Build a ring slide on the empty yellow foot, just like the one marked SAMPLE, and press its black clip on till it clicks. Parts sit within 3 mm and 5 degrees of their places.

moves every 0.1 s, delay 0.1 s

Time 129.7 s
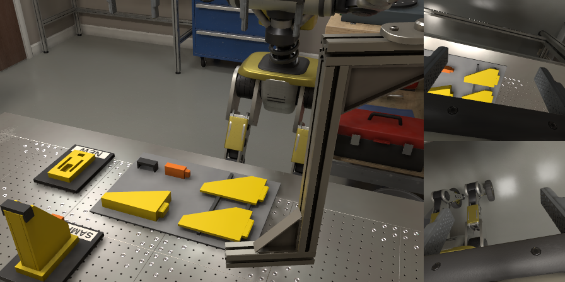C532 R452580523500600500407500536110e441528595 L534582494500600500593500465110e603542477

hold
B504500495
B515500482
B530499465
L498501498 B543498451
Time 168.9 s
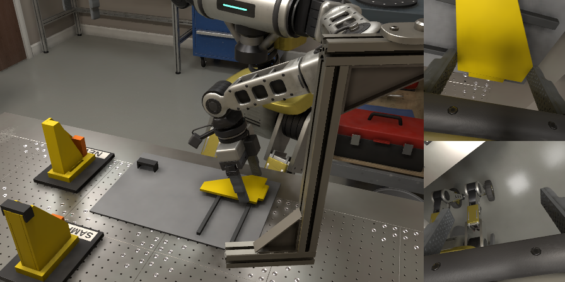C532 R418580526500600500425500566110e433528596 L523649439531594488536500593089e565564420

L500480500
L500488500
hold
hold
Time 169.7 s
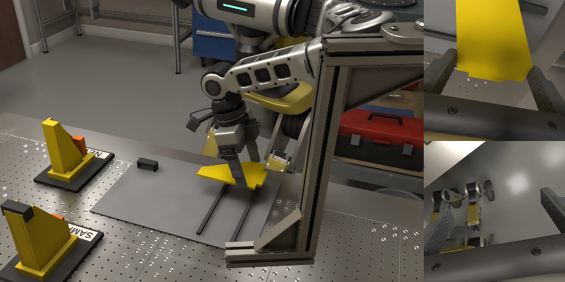C532 R418580526500600500425500566110e433528596 L519641440527596489536500593089e566561420

L465489507506500515500e499496501
L461489508506500516500
L460490508506500517500
L460494508507500518500
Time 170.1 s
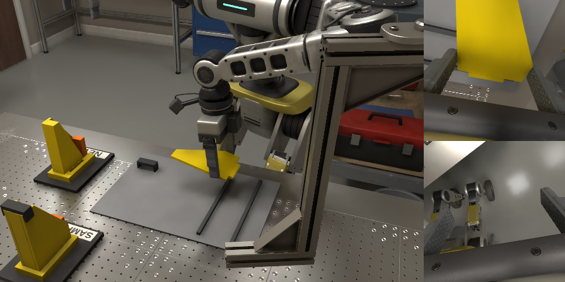C532 R418580526500600500425500566110e433527596 L502637443504600498536500593089e565560420

L461498507507500518500
L461499507507500517500
L461500508507500517500
L461500508506500517500
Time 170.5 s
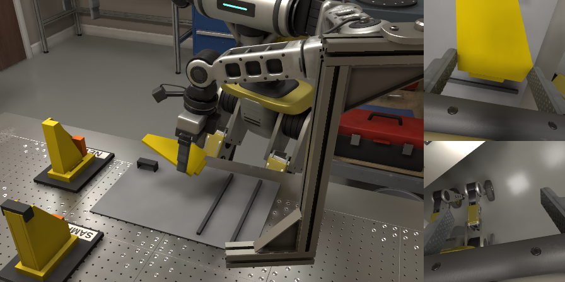C532 R418580526500600500425500566110e433528596 L485636446478597509536500593089e564565419

L461500508506500518500e495511499
L462500508507500518500e493512500
L462499507507500517500
L462499507506500517500
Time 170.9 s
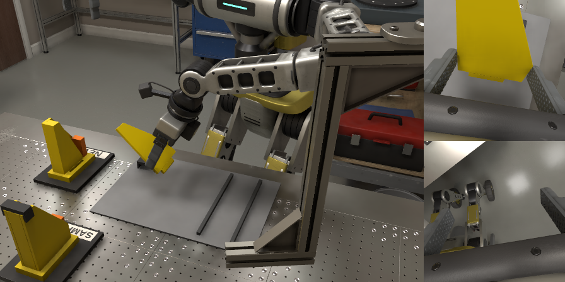C532 R418580526500600500425500566110e433528596 L468636450454587518536500593089e560571419

L462499508506499518500
L462499508507499518500
L462498507507500517500
L463498507506500517500
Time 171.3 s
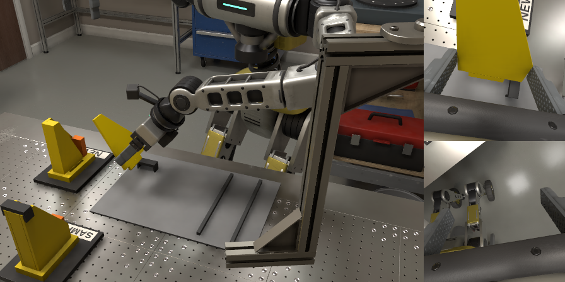C532 R418580526500600500425500566110e433527596 L451635453433570526535500594089e555580420

L463497507506500517500
L463497507507500517500
L463499508507500517500
L463504508506500516500
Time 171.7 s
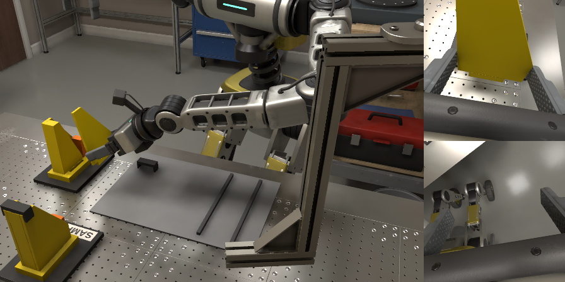C532 R418580526500600500425500566110e433527596 L434634456418547532536499593089e548592424

L465509508504500514500
L474513507503499508500
L485514505501499503500
L493509503
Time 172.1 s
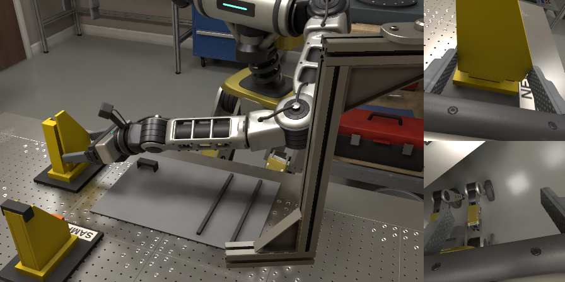C532 R418580526500600500425500566110e433527596 L423639459412535533535500594089e541607432

hold
hold
hold
L499503500500501501500
L499506500
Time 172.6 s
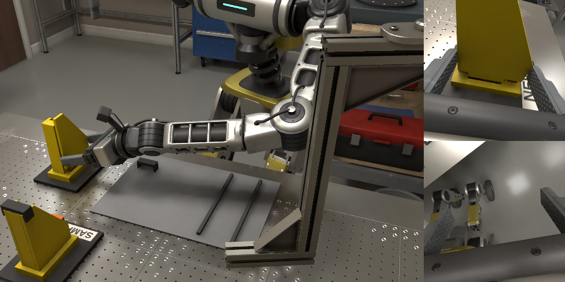C532 R418580526500600500425500566110e433527596 L422640459412534533535500594089e541609434

L499507500
L499506500
L500506501
L500506500
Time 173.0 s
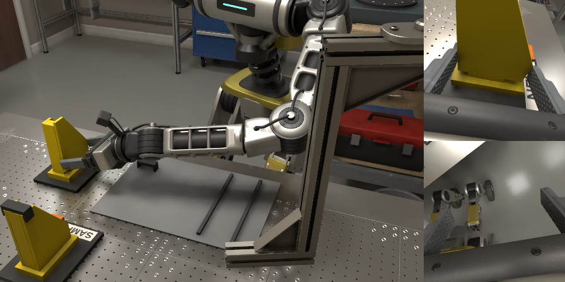C532 R418580526500600500425500566110e433527596 L422643459412534534536500593089e541612436

L500504500
hold
hold
L500500500500500500511
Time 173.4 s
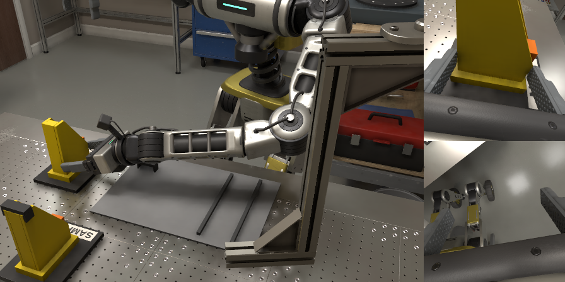C532 R418580526500600500425500566110e433527596 L421644459412534534536500593089e541613436

hold
hold
hold
hold
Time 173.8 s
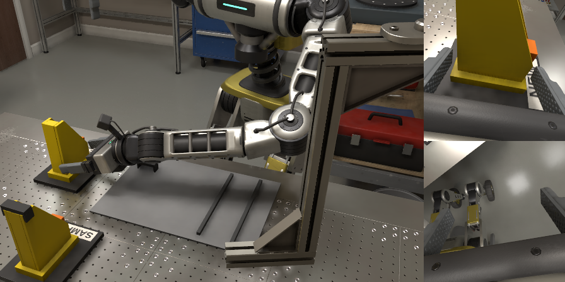C532 R418580526500600500425500566110e433527596 L421644459412534534536500593100e541613436

hold
L509495497
L519489493
L529484489
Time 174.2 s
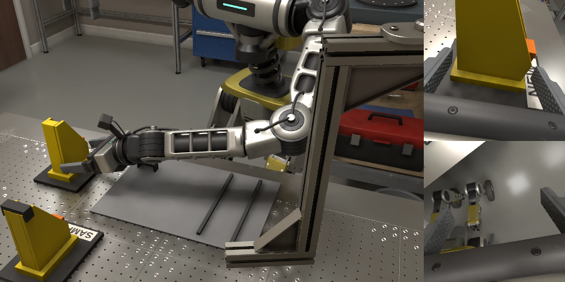C532 R418580526500600500425500566110e433527596 L424643458412534534536500593100e545611433

L536481487
L543483487
L547484488
L549485489
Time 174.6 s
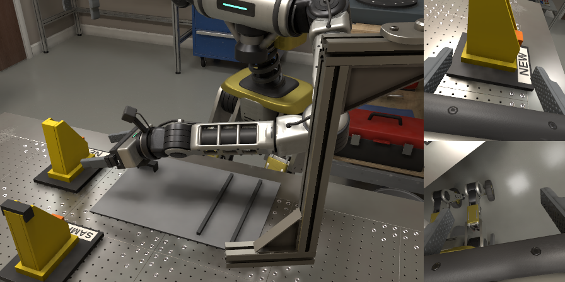C532 R418580526500600500425500566110e433527596 L441635453412534533536500593100e563604426

L549486489
L549486488
L549486488
L549486489
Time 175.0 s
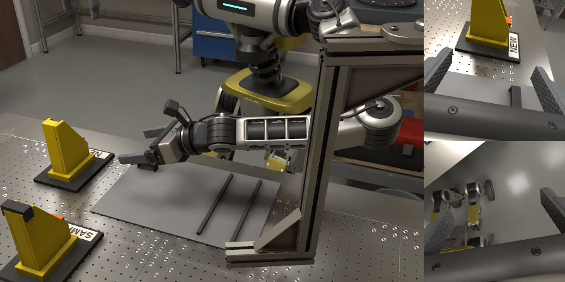C532 R418580526500600500425500566110e433527596 L463629447412534533535500594100e586600426

L548486489
L546487489
L542488489
L532491492
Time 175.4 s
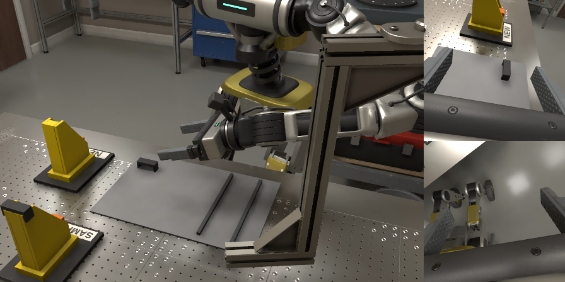C532 R418580526500600500425500566110e433527596 L484623442412534533535500594100e605592432

L521494495
L511497497
hold
hold
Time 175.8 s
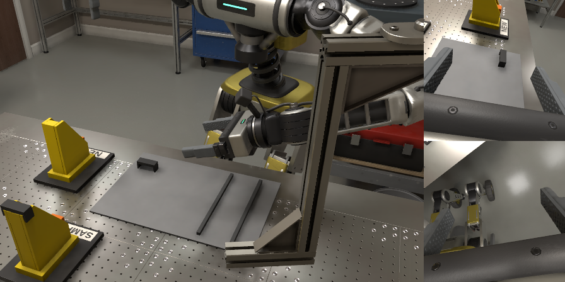C532 R418580526500600500425500566110e433527596 L492620440412534534536500593100e610589435

hold
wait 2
R498500502499501500500
R497500505498503499500
R496501507498504499500
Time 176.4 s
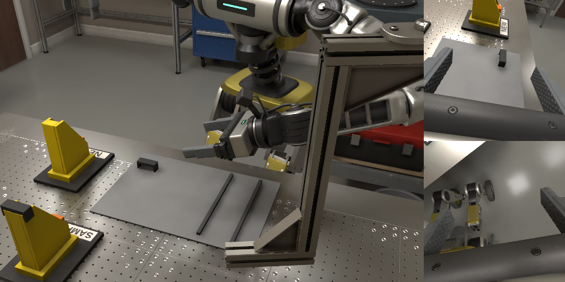C532 R418580526500600499425501567110e433529598 L492620440412534534536500593100e610589435

R494502509498505499500
R493503510497506498500e502510514
R493504512495507497500e503512516
R494505512495507497500e502515518
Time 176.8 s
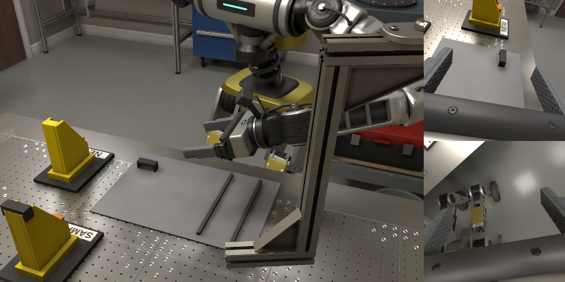C532 R415581530503600494431506572110e433533604 L492621440412534534536500593100e610589435

R494507512495507496500e500518518
R494509511494507495500e499522518
R496512510493507494500e499525517
R498514507493507493500
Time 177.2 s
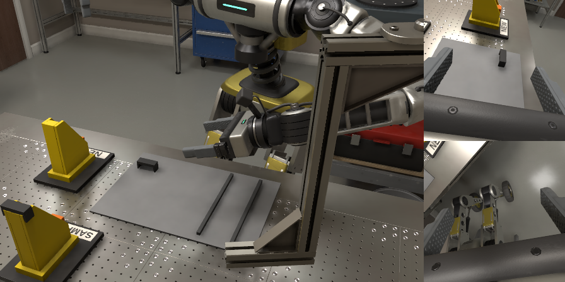C532 R412584535509598484441518578110e433543612 L492620440412534534536500593100e610589435

R500515503493506493500
R502517499493504492500
R505518494493502492500e492533504
R507518488494501492500e489536500
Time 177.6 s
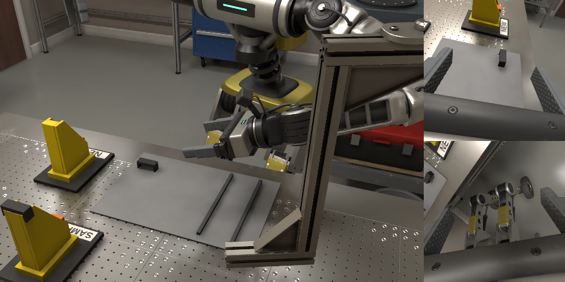C532 R413592536519594472450534580110e430558616 L492620440412534534536500593100e610589435

R510517483494499492500e487534494
R514516479494496492500e485531489
R517514475495494493500e484530483
R520511471496493494500e483527478 Le500499499
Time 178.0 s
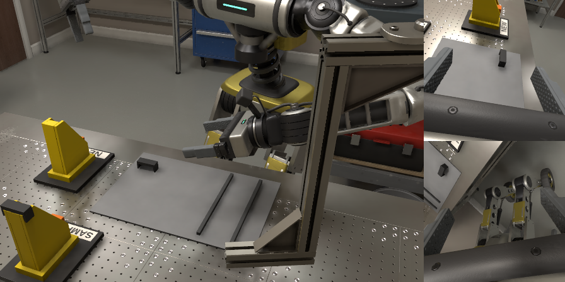C532 R418599528531588464452547574110e424572611 L492620440412534534536500593100e610589435

R522509469497492495500e483523475
R525505467498490497500e482518470
R527504468499489499500e483511467
R528502470500488501500e484504465
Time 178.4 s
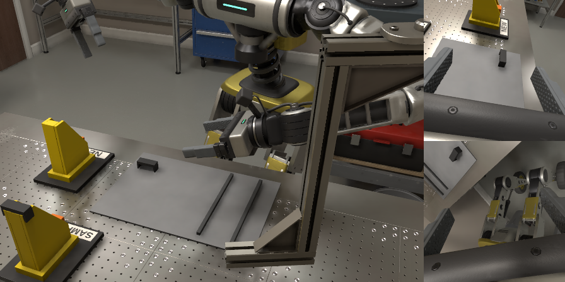C532 R428602514541585466446552565110e416580598 L492620440412534534536500593100e610589435

R529501473502488502500e485498462
R528500475502488504500e487493463
R526500478502489506500e490488465
R524500482503489508500e492484466
